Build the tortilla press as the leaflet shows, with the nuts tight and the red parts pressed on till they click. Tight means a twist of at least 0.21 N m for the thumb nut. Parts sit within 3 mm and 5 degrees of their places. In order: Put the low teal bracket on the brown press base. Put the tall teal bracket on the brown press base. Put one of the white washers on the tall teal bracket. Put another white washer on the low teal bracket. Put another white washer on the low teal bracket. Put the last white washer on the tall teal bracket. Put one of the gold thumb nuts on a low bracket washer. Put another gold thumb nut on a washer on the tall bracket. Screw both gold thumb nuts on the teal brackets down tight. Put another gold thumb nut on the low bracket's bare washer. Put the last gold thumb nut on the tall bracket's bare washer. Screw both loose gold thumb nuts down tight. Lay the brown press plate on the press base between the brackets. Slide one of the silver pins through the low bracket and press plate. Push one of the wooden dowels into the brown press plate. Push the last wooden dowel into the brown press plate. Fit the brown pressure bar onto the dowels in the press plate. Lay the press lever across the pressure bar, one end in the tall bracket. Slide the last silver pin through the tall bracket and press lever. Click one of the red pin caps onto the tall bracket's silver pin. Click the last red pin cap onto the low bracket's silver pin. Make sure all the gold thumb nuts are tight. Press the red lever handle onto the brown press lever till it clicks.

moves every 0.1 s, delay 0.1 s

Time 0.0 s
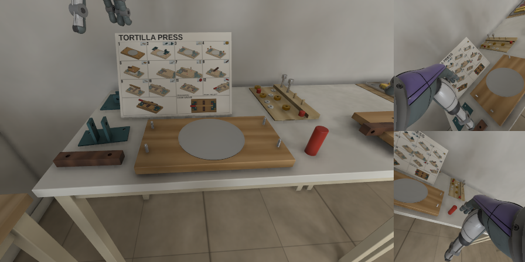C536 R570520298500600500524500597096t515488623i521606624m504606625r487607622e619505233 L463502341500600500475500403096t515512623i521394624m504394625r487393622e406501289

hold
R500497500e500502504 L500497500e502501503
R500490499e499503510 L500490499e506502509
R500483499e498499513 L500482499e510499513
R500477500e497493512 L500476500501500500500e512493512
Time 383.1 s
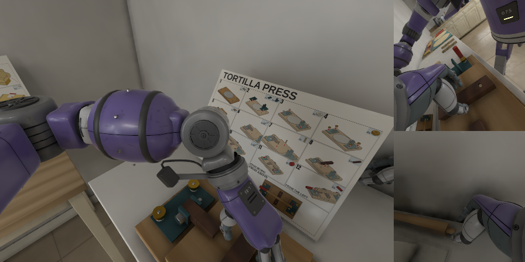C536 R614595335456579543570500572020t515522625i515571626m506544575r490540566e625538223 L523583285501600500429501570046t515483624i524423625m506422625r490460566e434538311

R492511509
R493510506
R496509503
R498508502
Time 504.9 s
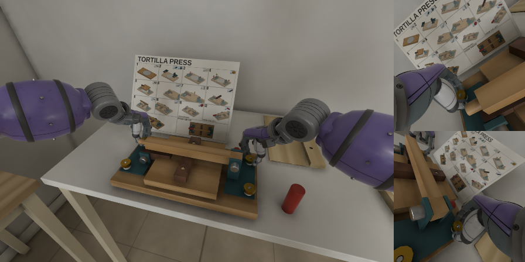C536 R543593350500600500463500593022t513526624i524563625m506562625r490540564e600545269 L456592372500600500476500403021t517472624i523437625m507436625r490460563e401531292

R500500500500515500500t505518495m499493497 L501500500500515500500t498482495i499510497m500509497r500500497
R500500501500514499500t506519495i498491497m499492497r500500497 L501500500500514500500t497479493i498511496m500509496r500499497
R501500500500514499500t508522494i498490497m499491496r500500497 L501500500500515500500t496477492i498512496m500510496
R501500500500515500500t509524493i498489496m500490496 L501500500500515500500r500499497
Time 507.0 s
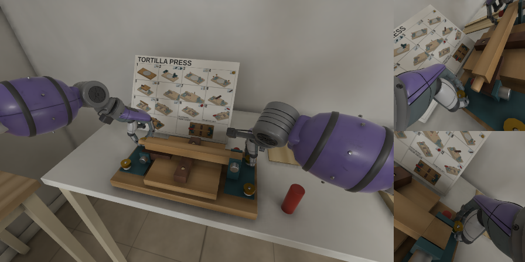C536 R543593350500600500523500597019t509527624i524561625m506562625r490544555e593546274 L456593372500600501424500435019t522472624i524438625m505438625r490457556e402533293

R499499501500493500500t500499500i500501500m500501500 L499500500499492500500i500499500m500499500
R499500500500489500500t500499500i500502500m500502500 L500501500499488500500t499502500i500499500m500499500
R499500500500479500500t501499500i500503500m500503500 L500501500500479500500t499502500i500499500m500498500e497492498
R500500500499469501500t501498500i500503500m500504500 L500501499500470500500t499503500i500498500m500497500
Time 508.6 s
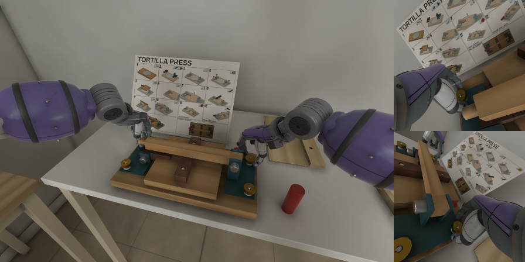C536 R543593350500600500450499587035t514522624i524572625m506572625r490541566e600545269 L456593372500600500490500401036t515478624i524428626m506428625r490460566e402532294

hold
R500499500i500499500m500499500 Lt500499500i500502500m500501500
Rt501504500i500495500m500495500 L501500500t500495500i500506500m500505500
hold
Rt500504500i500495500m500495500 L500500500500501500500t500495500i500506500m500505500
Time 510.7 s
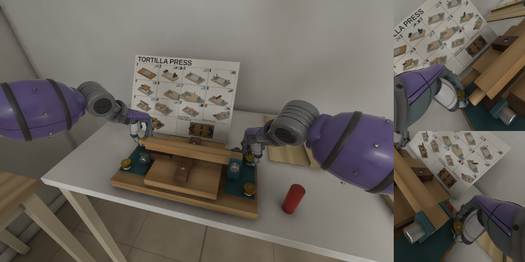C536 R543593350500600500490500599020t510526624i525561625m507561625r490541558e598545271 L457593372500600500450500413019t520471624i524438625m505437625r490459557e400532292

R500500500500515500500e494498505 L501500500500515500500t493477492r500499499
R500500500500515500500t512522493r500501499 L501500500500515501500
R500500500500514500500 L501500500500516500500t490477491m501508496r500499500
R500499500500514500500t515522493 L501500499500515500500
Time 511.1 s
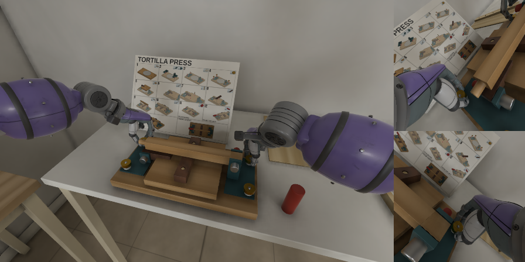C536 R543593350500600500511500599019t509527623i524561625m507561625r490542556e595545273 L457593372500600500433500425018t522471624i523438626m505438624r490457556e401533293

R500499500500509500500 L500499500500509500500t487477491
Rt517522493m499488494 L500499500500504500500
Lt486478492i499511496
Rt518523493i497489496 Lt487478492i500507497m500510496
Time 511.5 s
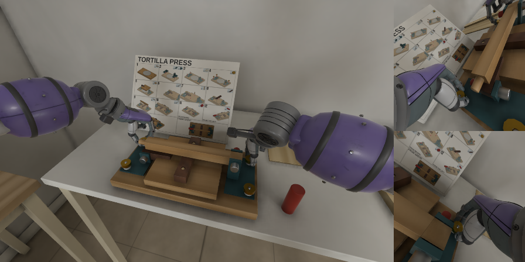C536 R543593350500600500523500597019t508527623i524561625m507562625r490543556e593546274 L457593371501600500424500435017t521470624i523441625m506437624r490457556e402534294

Rt514517496i498491497m499491496 Lt494484495i500503499m500508497
Rt505506499i499497499m499497499 Lt497494498i499500500m500503499
Rt500499500i500501500m500501500 Lt501500500i499499501m500499500
Rt500499500m500501500 Lt500501500i499498500m500499500
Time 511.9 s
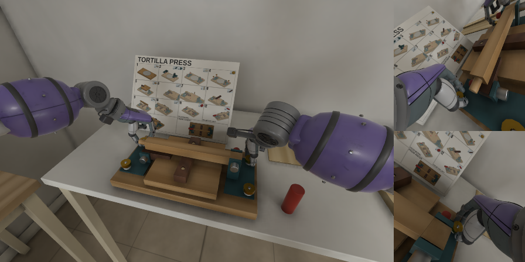C536 R543593350500600500523500597020t507527623i524561625m507562625r490543556e593546274 L457593371501600500423500436017t520471624i523443624m506436625r490457556e402534294

R499500500t501498500i500502500m500502500 L497500503t499501500i500498500m500498500
Rt501498500i500502500m500502500 Lt498502500i500498500m500498500
Rt503495500i500507500m500507500r500499502 Lt496505500i500492500m500494500r500501502
Rt506494501i500508500m500508500r500499505 Lt494507500i500487500m500494500r500501505
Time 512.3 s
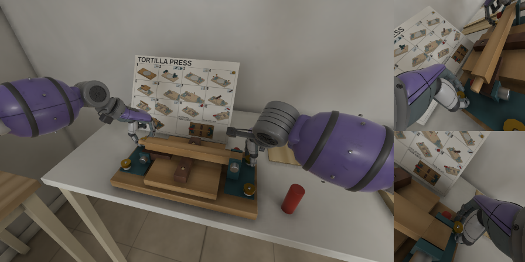C536 R543593350500600500524500597025t507524623i524564625m507565625r490543556e593546274 L457593372501600500423501436022t522474624i523439625m506434625r490457556e402535294

Rt506496501r500498506 Lt492507499i500487500r500503506
Rt505500501i499504500m499503500r500498506 Lt494504500i501494501r500502507
Rr500499505 Lt498500500
Lr500500503
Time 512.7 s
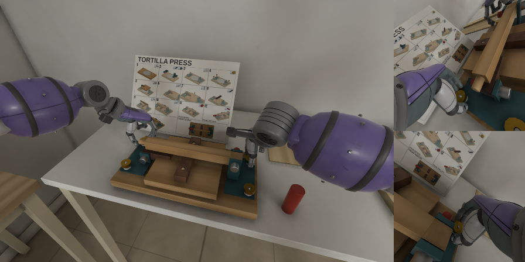C536 R543593350500600500524500597037t514520624i524572625m506572625r490540564e593546274 L457593372500600500423500436039t514481624i524427625m506428625r490460564e402535294

Rr500500502 Lt501498500i500501500r500500502
hold
hold
R500492500 L500492500
R500483499 L500484499500499500500e498490499
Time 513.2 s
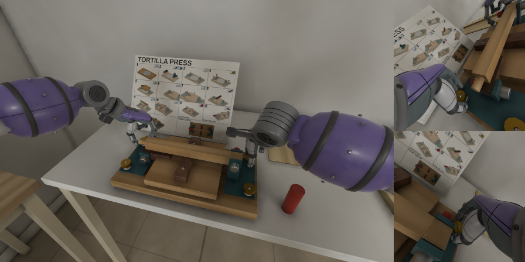C536 R543592350500600500524500597036t514521624i523572625m506573625r490540566e593546274 L457592372500600500423500436036t515479624i524428625m506428625r490460566e402534294

R499474496 L499477498500493500500
R498468490500498500500 L498472496500486500500
R494464475500496500500e511482495 L498473492500482500500
R490467460500495500500e515484491 L497476489500479500500
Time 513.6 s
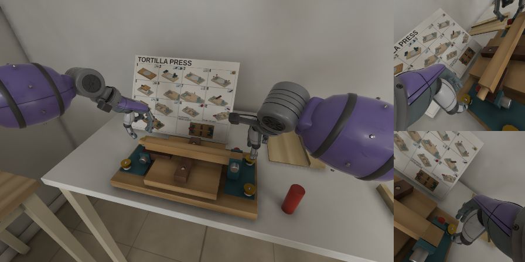C536 R542578345500600500521500598036t514521624i523572625m506573625r490540566e596539273 L456581370500600500436500423036t515479624i524428625m506428625r490460566e399528290

R488481450499494500500e516492488 L497481486500477500500
R488499449499494500500e516502486 L496485485500475500500
R492515463499495500500e510508489 L495489483499474500500
R496523480499496500500 L495493482499472500500
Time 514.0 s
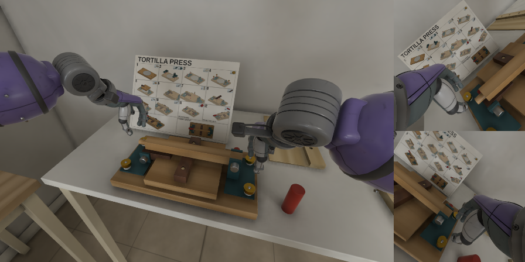C536 R537576325500600501513499599036t514521624i523572625m506573625r490540566e602539268 L454573363500600500468500405036t515479624i524428625m506428625r490460566e394525286

R498517493 L495498481500471500500
R499507498 L495501479500469500500
L493507476500467499500
L493512476500467500500
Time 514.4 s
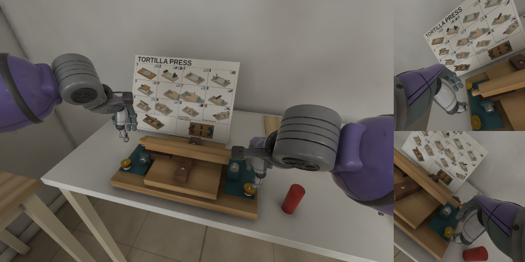C536 R537580323500600500511500599036t514521624i523572625m506573625r490540566e603541267 L452573355500600501507501400036t515479624i524428625m506428625r490460566e393525284

L494516476499468500500e505500507
L495516479499472500500
L497510487499483500500
hold
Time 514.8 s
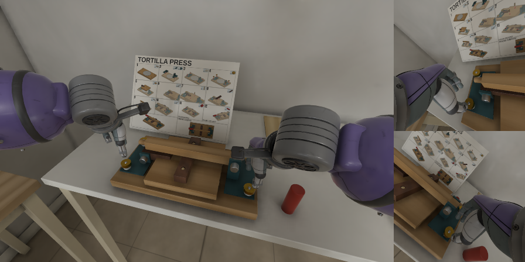C536 R537580323500600500511500599036t514521624i523572625m506573625r490540566e603541267 L449580346500600501548501413036t515479624i524428625m506428625r490460566e395526286

L500501499
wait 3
R500500501
R501499501
hold
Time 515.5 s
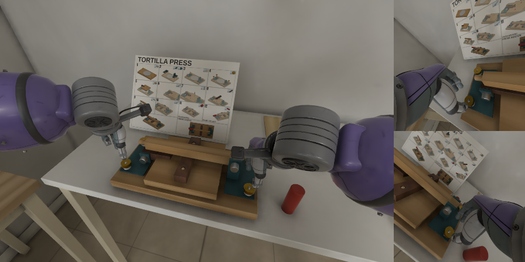C536 R537580324500600500511500599036t514521624i523572625m506573625r490540566e603541267 L449580345500600500550500413036t515479624i524428625m506428625r490460566e395527287

R500500500
hold
hold
R499517500 L501517500m500499500
R497531499 L501531500
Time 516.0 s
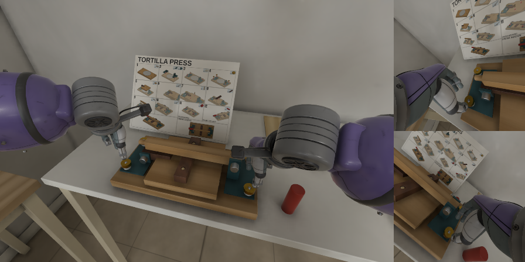C536 R537581324500600500511500599036t514521624i523572625m506573625r490540566e603541267 L450581345500600500550500413036t515479624i524428625m506428625r490460566e395527287

R498524499 L501524499
hold
hold
R500500500 L500500500
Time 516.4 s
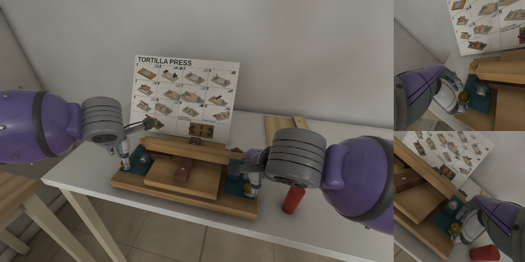C536 R536589323500600500511500599036t514521624i523572625m506573625r490540566e602546266 L450589345500600500550500413037t515479624i524428625m506427625r490460566e396530288

R500505500 L500504501
R500509500 L500509500
R500509500 L500510500
R500508500 L500508500
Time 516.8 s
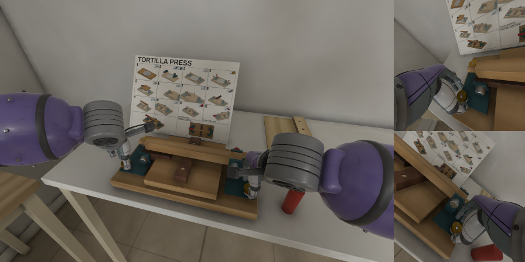C536 R536591323500600500511500599036t514521624i523572625m506573625r490540566e602547266 L450591345500600500550500413037t515479624i524428625m506427625r490460566e396530288

hold
L500501500
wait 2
R500500501t501505500i500496500m500495500 L499500501t500496500i500505500m500504500
R500500502 L498500501
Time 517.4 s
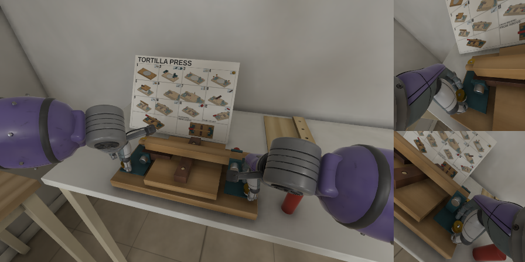C536 R536593323500600500511500599036t514521624i523572625m506573625r490540566e602548266 L450593345500600500550500413037t515479624i524428625m506427625r490460566e396531288

Rt500505500i500496500 Lt500496500i500505500m500504500
Rt500499500i500496500m500495500 Lt500497500i500505500m500504500
Ri500496500 Lt500497500i500505500m500504500
Ri500496500m500495500 L500501501500501500500t500497500i500505500m500504500
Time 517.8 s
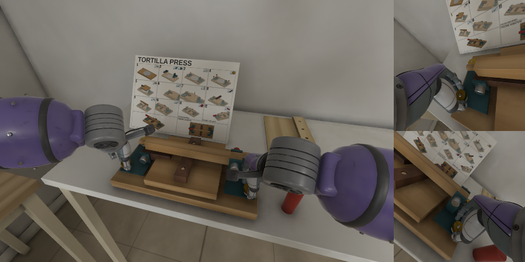C536 R536593324500600500511500599028t515524625i523568625m506567625r490540566e602548266 L449593345500600500550500413027t515475624i524434626m506432625r490460566e396531288

Rt500501500i500496500m500495500 Lt500501500i500501499m500504500
Ri500496500m500495500 L500500500t500496499i500503499m500501500
R500500500500501500500i500496500m500501500 Lt501485496i499507498m500504498r500500498
R500500500500502500500t500503499i500501500m500499499 L501500500500501500500t502476493i498511497m499509496r500500497
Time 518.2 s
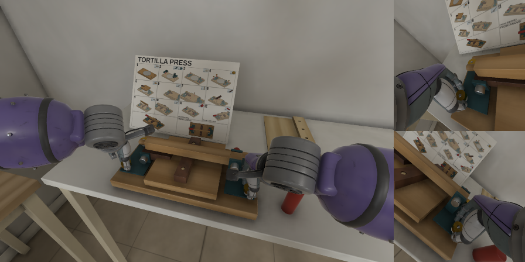C536 R536593324500600500511500599025t515523625i524563625m506562626r490540566e602548266 L449593345500600500549500413024t515475624i524436625m506435625r490460566e396531288

R500500499500506500500t501513498i499497499m500494498r500500499 L500500500500506500500t502475492i498512496m499510495
R500500500500510500500t502520495i499493497m500490496r500500497e494499507 L500500500500511500500t502475492i498512496m499511496r500500497
R500500500500513500500t502519495i499491497 L500500500500513500500i498513496r500500497e492497491
R500500500500514500500t503519495i499491497m499490496r500500497 L500500500500514500500
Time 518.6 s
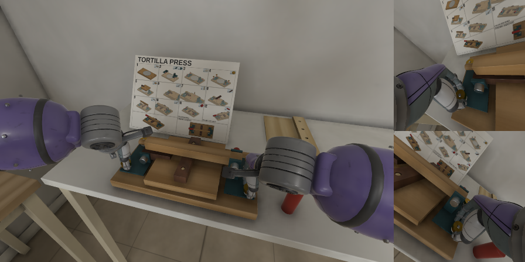C536 R536593324500600500520500598022t514525624i523562625m506562625r490540565e601548267 L450593345500600500542500409020t516472624i524437625m506436624r490460563e395531286

R500500500500514500500t504521494i498490497m499488495r500500497 L500500501500514500500t499476492r500500497
R500500500500515500500t506524493i498490497m499487495 L500500500500515500500
R500500500500515500500t508526492i498489497m499486494r500500497 L501500500501515500500t496476491m501508496r500499497
R501500500500515500500r500501497 L501500500501515500500
